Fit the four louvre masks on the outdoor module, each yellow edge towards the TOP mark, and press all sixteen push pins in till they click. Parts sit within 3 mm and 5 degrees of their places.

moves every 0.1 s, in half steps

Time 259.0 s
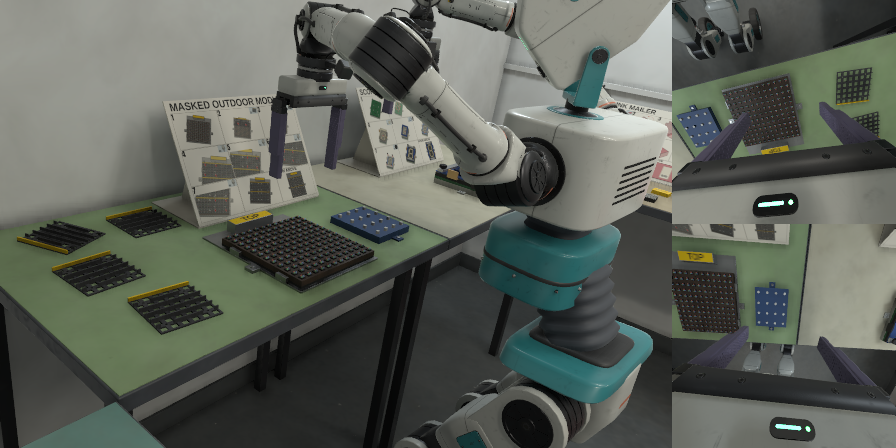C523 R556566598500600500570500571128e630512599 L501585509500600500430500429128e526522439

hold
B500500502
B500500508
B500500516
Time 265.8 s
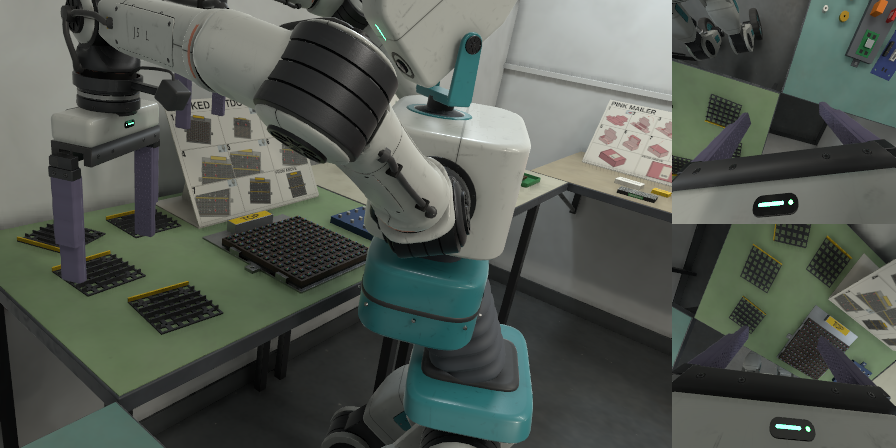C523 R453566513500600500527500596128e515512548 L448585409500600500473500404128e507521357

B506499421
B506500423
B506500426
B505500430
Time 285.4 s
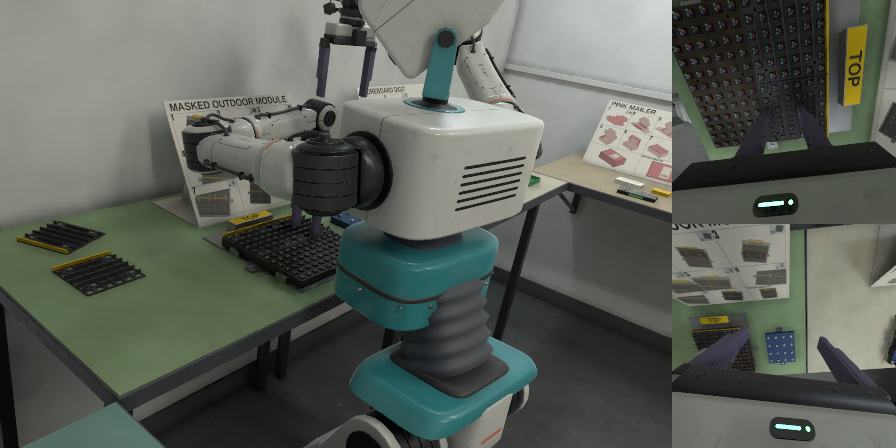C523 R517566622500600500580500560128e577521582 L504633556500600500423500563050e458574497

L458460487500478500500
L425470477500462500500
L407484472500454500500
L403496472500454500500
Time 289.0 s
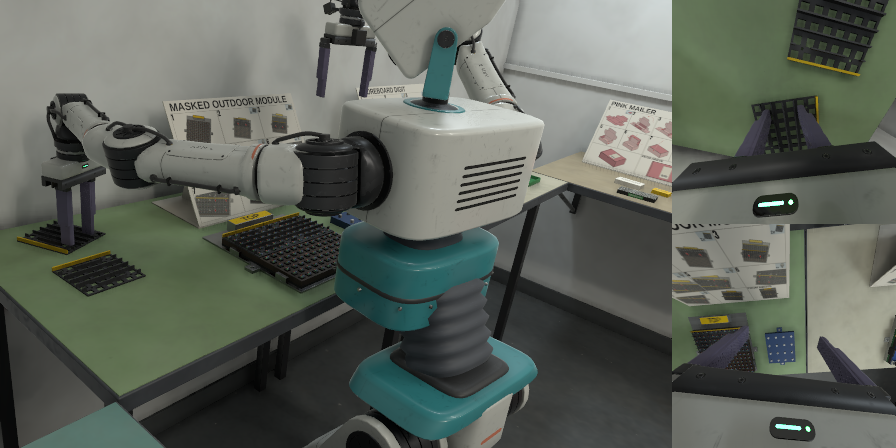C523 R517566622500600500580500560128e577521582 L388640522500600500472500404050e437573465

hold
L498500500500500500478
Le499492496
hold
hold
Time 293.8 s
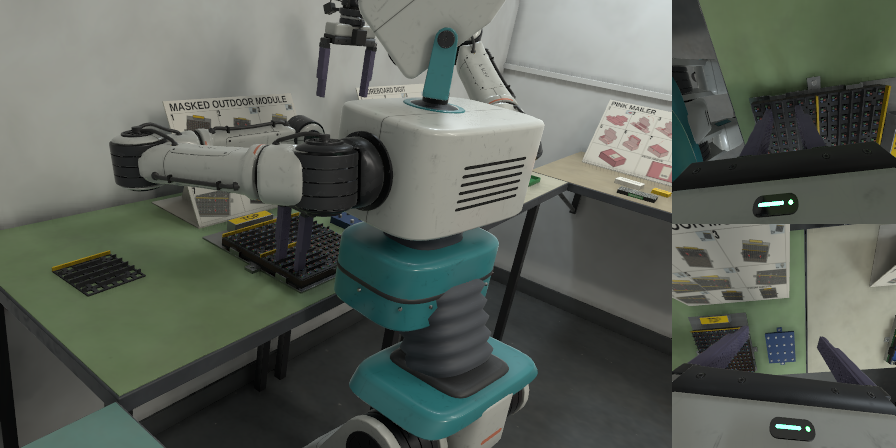C523 R517566622500600500580500560128e577521582 L499634511500600500423500564049e438575467

hold
hold
hold
L500498498
L494480497
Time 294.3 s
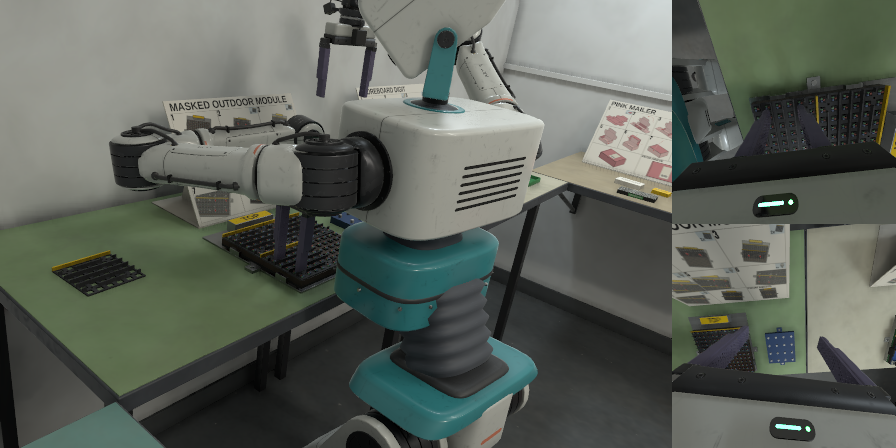C523 R517566622500600500580500560128e577521582 L499634510500600500423500564050e438575467

L484462497
L453462490
L422472481500498500500
L405486476
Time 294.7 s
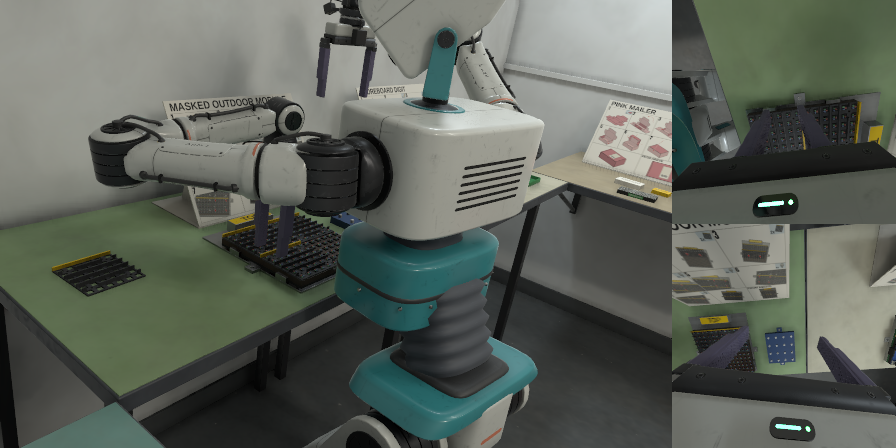C523 R517566622500600500580500560128e577521582 L486626508500600500422500563050e435570457

L401496475
L400500477500498500500
L400500477
L400500477500498502500
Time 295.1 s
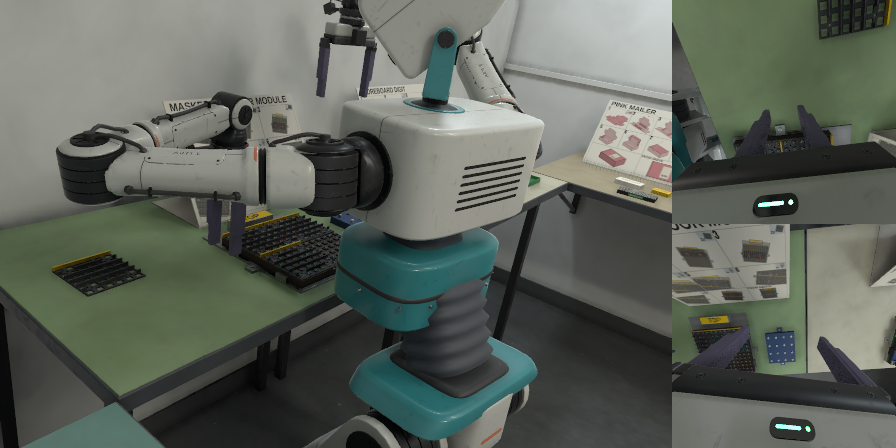C523 R517566622500600500580500560128e577521582 L464626502501600500422500562050e433570436

L400500477
L401500475500498502500
L401500475
L400500477500498502500e507486461
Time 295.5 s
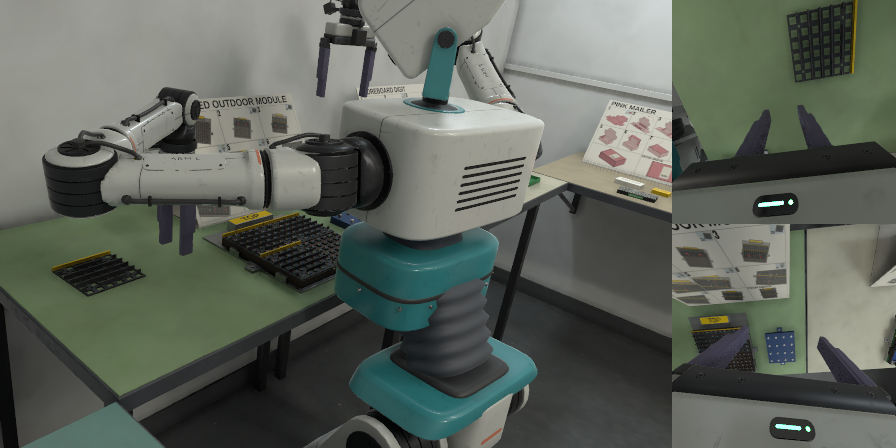C523 R517566622500600500580500560128e577521582 L442626497501600500421501561050e434569423

L400500477e506488475
L400500477500498502500
L403506475
L410516479
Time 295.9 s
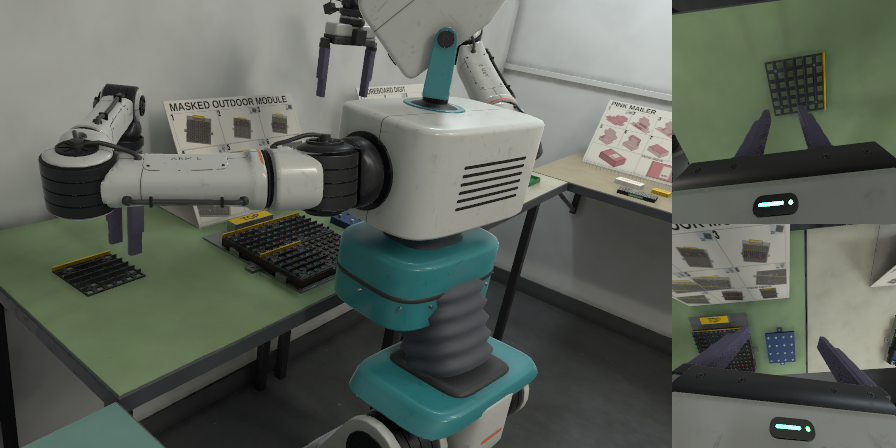C523 R517566622500600500580500560128e577521582 L420627492501600500420500560050e435567419

L424528483500498502500
L453534490
L482532497
L498524500
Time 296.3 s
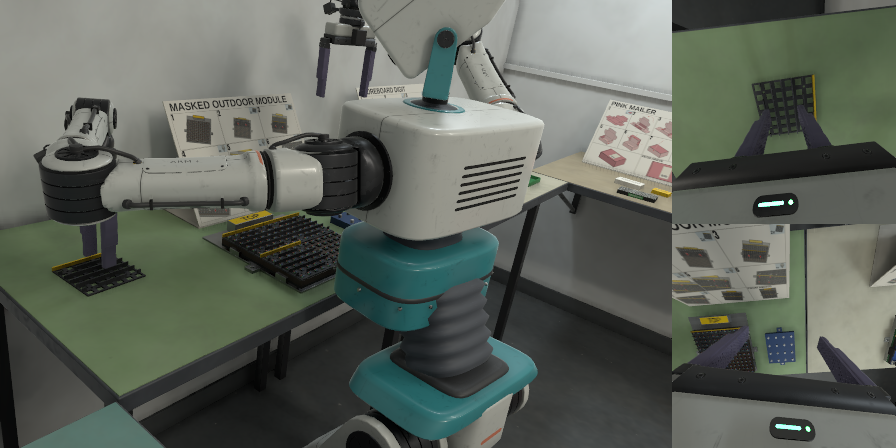C523 R517566622500600500580500560128e577521582 L412634490501600500420500560050e436569418

L500514500
L500506500
hold
hold
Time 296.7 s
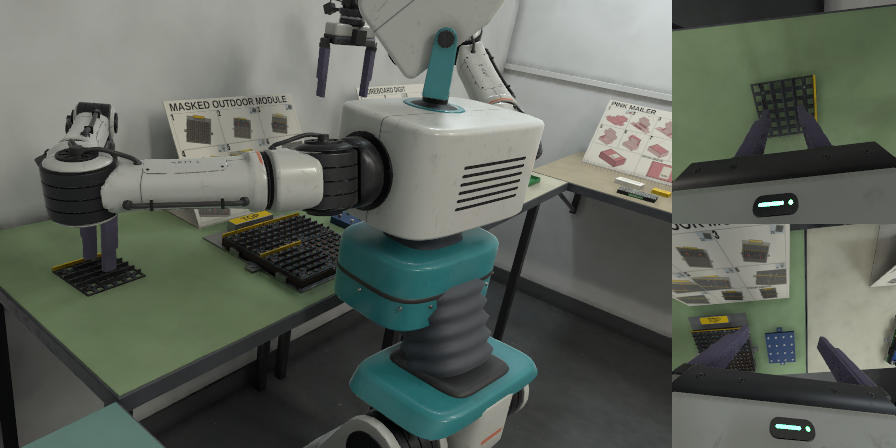C523 R517566622500600500580500560128e577521582 L412635490500600500420500560050e436570418

L500514502
L499524504
L501522504
L502514502
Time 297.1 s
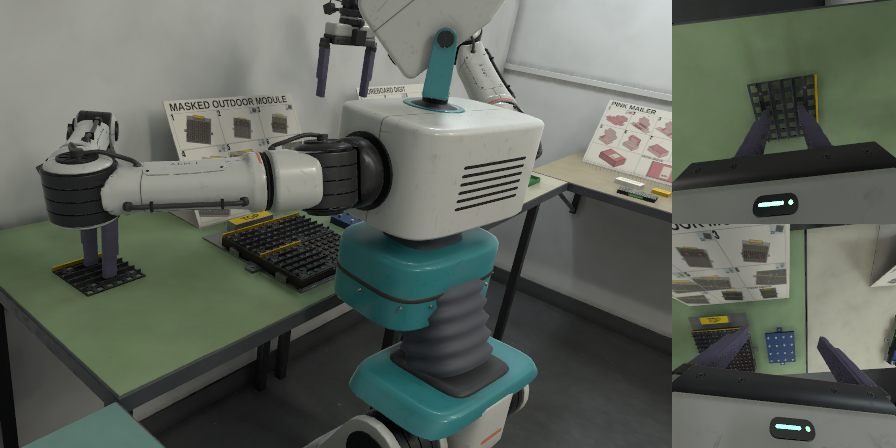C523 R517566622500600500580500560128e577521582 L412639490500600500420500560050e436571419

L500508500
hold
hold
L500498500500500500478
hold
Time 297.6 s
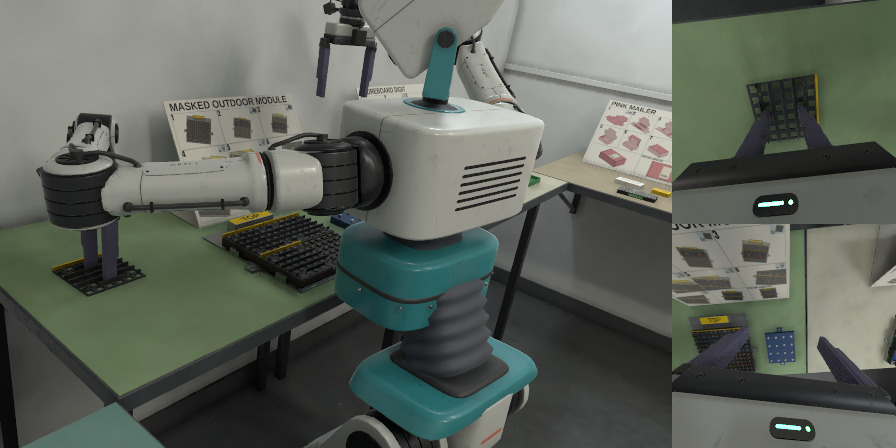C523 R517566622500600500580500560128e577521582 L412640490500600500420500560050e436571419

L500500500
hold
hold
hold
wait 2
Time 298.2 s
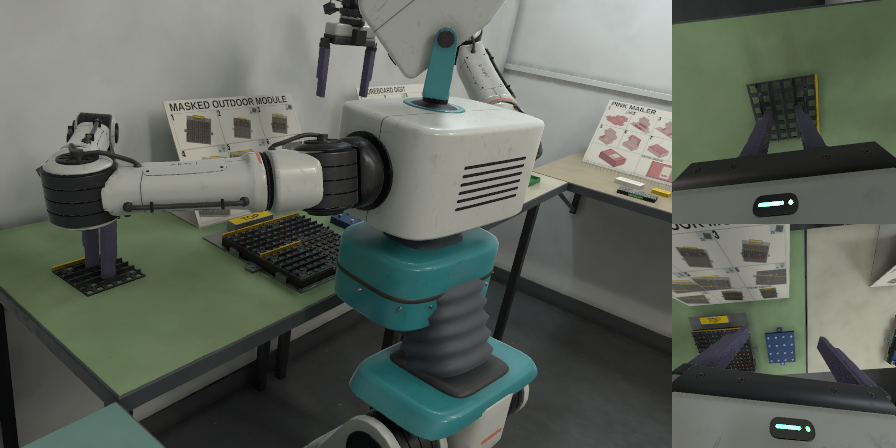C523 R517566622500600500580500560128e577521582 L412640490500600500420500560041e436571419

L500478500
L506454503
L530438513
L556438526500502500500
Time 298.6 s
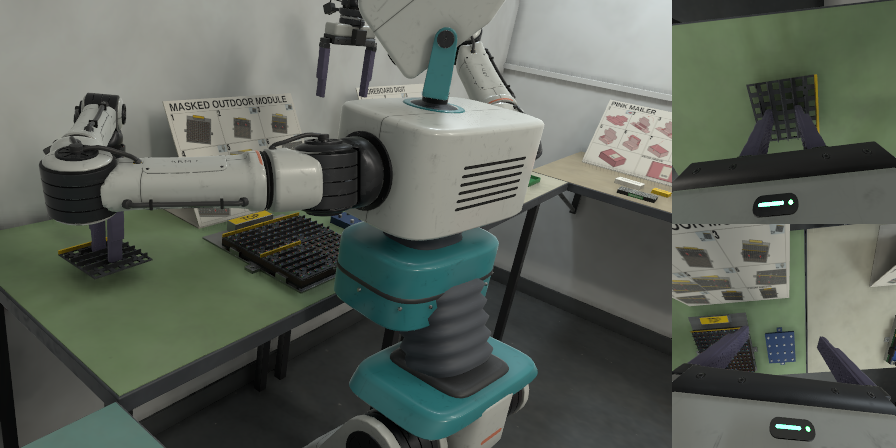C523 R517566622500600500580500560128e577521582 L416629492500600500420499560041e435569419

L575460535e492484521
Re500500500 L589484539e493492529
L593496540e492500533
L594500542500502498500e493504543
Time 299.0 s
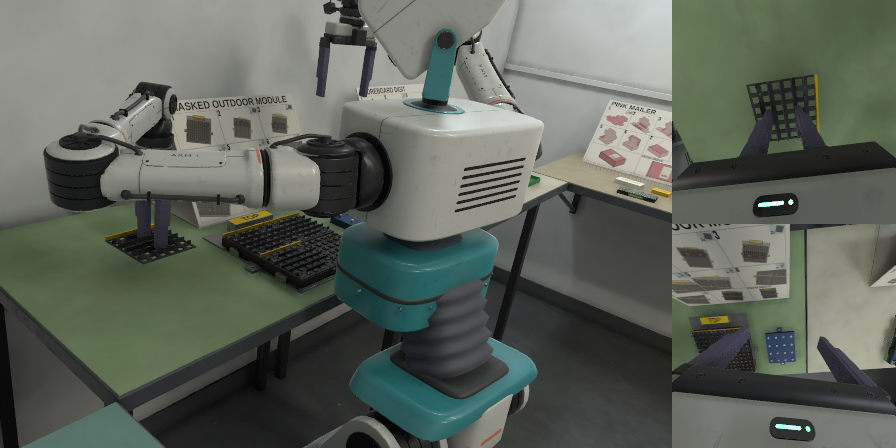C523 R517566622500600500580500560128e577521582 L436626501499600500420499561041e434567425

L594500542e493506554
L594500542
L595500540
L594500542500502498500
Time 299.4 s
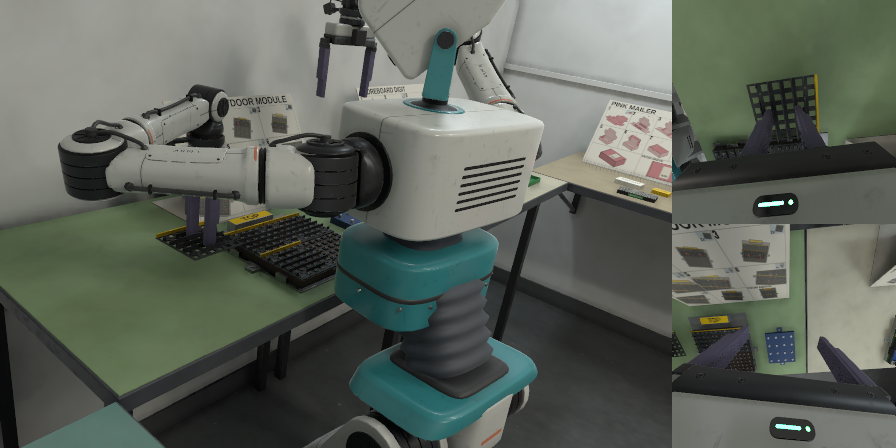C523 R517566622500600500580500560128e577521582 L457626510499600500421500561041e432569438

L594500542
L595500540
L594500542
L594500542500502500500
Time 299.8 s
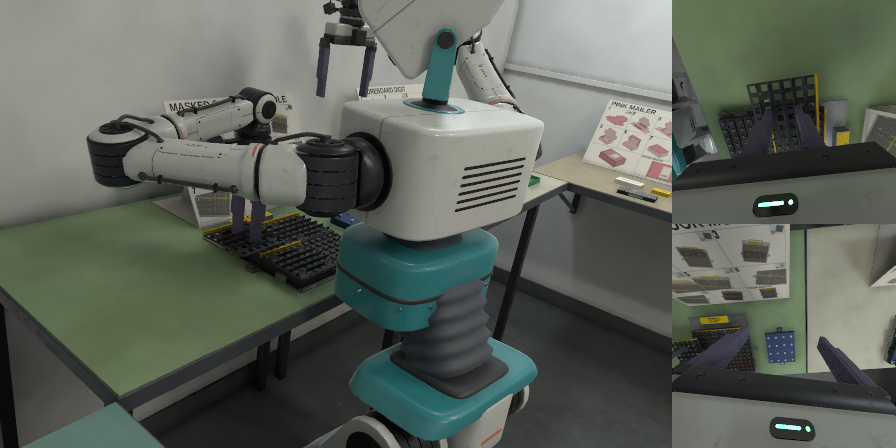C523 R517566622500600500580500560128e577521582 L478626520499600500421500562041e434570457

L594500542e525494589
L592500542502502498500
L592500542
L595500540500502498500
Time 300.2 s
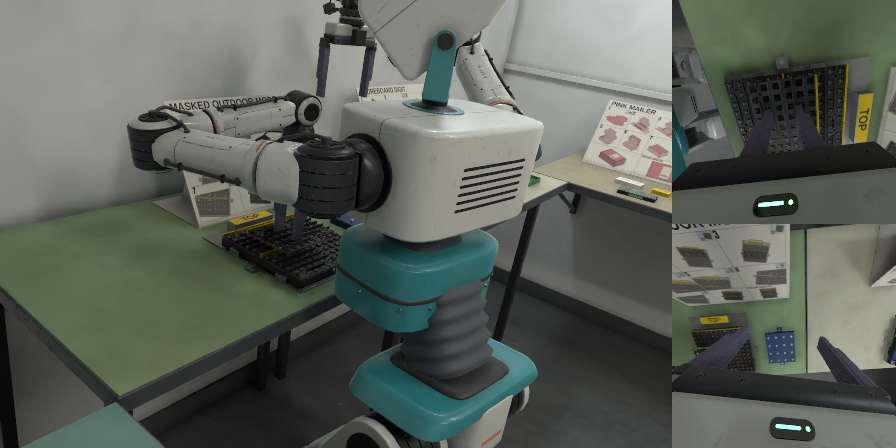C523 R517566622500600500580500561128e576521582 L498626529500600500422500563041e442570477

L594500542
L594500542
L589504539
L579508534502502498500
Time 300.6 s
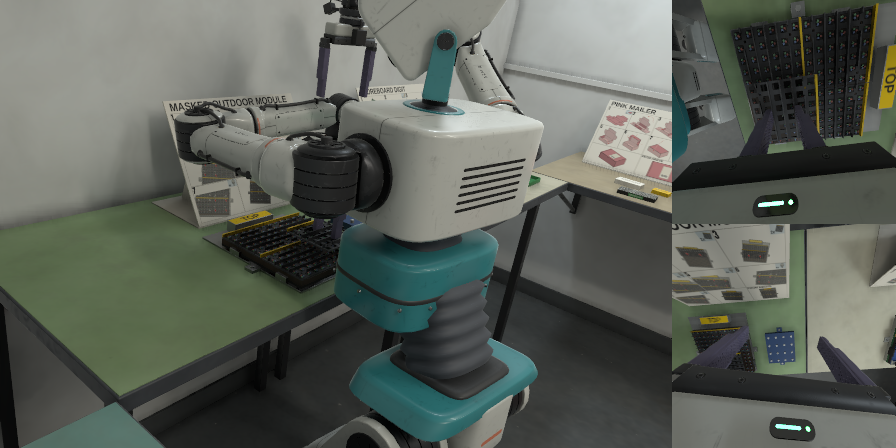C523 R517566622500600500580500560128e576521582 L519627538500600499423500563041e455570495

L555514523
L530520513
L513518506
L504512503
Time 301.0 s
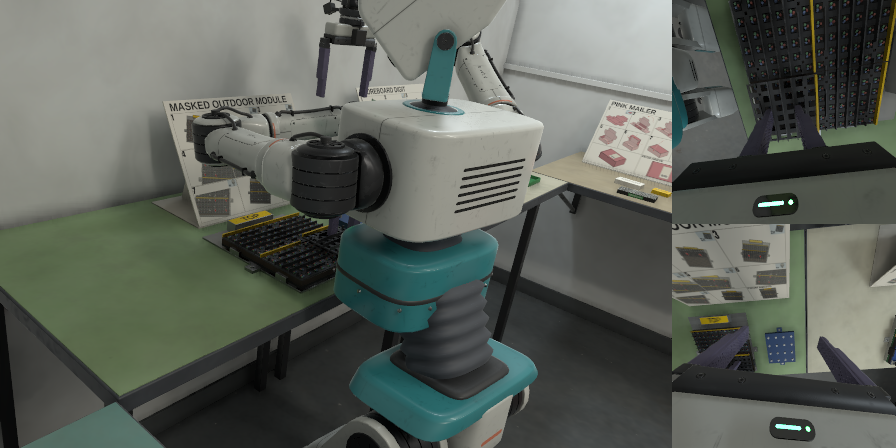C523 R517566622500600500580500561128e576521582 L525630540500600500423500564041e462571500

L500506500
L498502500
hold
hold
L498506500
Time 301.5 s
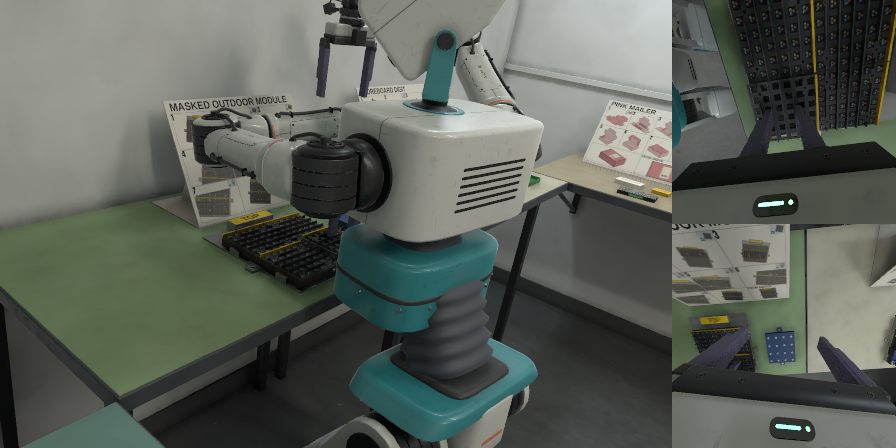C523 R517566622500600500580500560128e577521582 L525631541500600500423500564041e462572500

L498510500
L498512500
L498512500
L498510500
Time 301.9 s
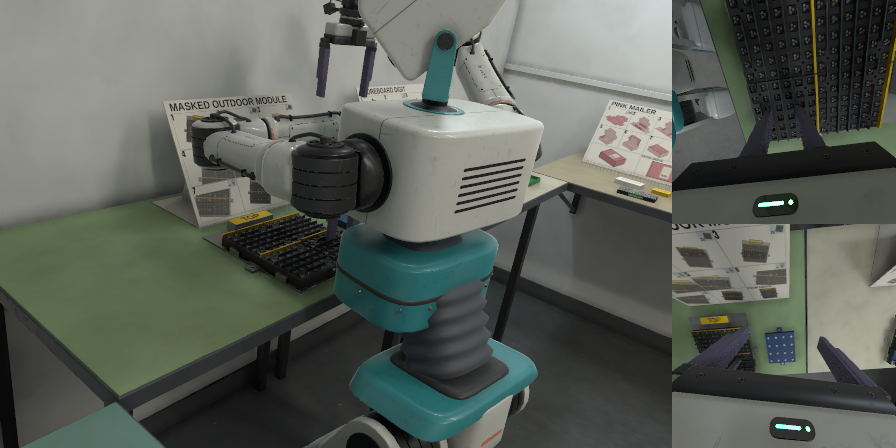C523 R517566622500600500580500560128e577521582 L524633540500600500423500564041e461573500

L498508502
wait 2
L500502500
hold
L500504500500500500510
L500504500500500500509
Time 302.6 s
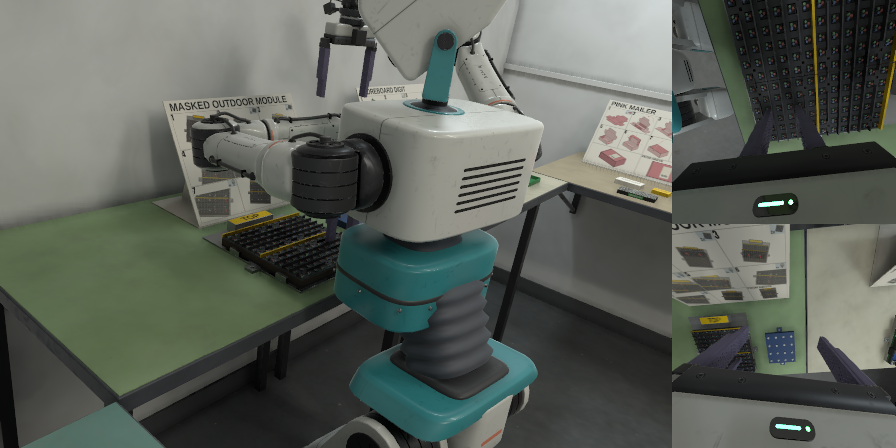C523 R517566622500600500580500560128e577521582 L524634541500600500423500564041e461574500

hold
hold
R500502498500502500460 L500498500
R502518490500512500460 L498478500
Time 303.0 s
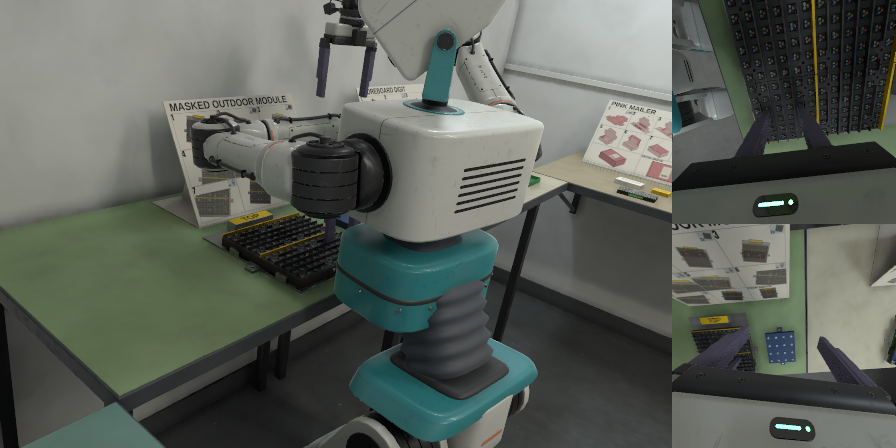C523 R517566622500600500580500560128e577521582 L524634540500600500423500564050e461574500

R505538481500524500460 L493454495
R510562467500538500460 L472444473
R509578457500550500460e555496513 L449448451e450466457
R510584453500556500460e550506517 L434468436e436456436
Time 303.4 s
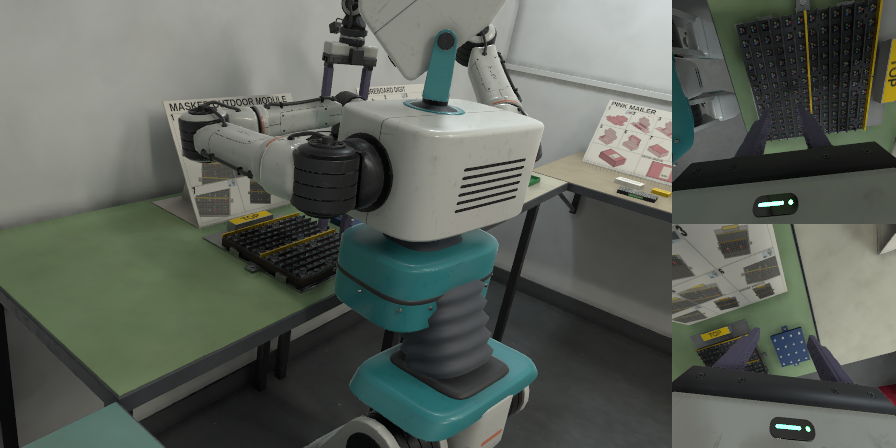C523 R519579615500600501593500536088e587521584 L518623535500600501423500564050e455568495

R510584451498556500460e541518519 L426486431e432468422
R512586453498556502460e533522518 L423498428e438490412
R512586453500556500500e527528519 L423500426
R512584453500556500460 L423500426
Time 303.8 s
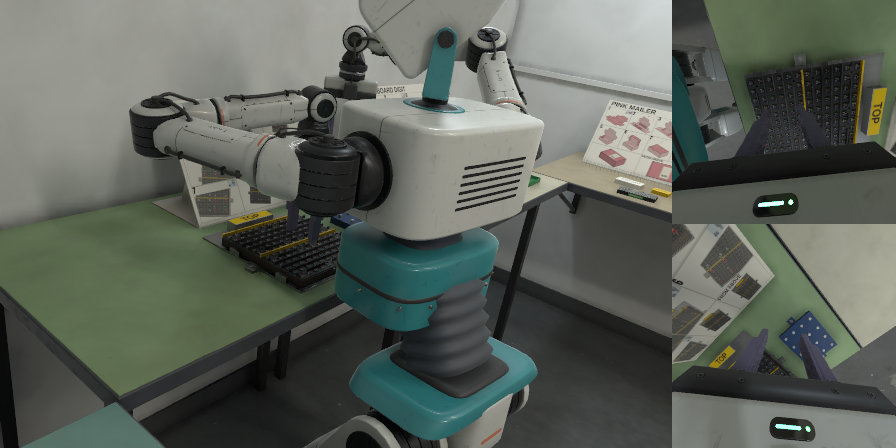C523 R521599605500600501600500493049e595525589 L501622519500600501423500564050e441564475

R510584455498556502469e516528515 L423500426
R510586455498556502500e510532516 L423502426
R512586455500554500500e504528515 L423502426498500502500
R511580459500548500500e499534516 L423500426
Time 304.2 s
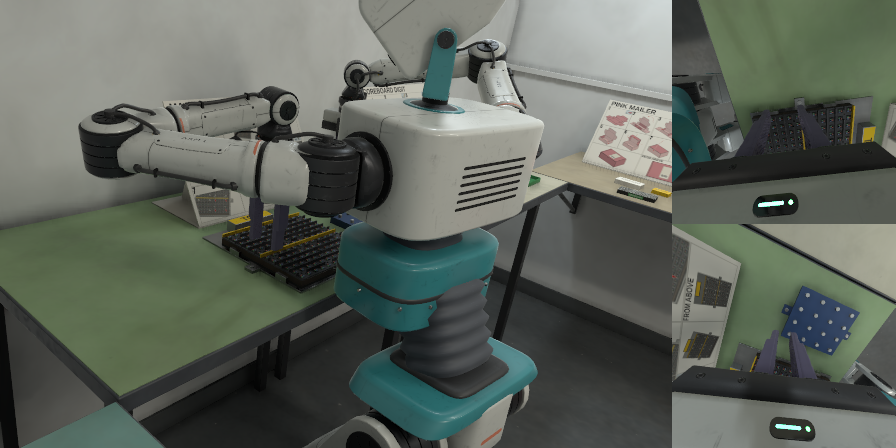C523 R524618595500600501588500453018e596531592 L484622503500600501423500564050e433565449

R508572467500540500500e497538516 L423500428
R503556480500526500500e494526509 L423500428
R501538492e495510503 L423500426
R500522498500502502500 L423500426
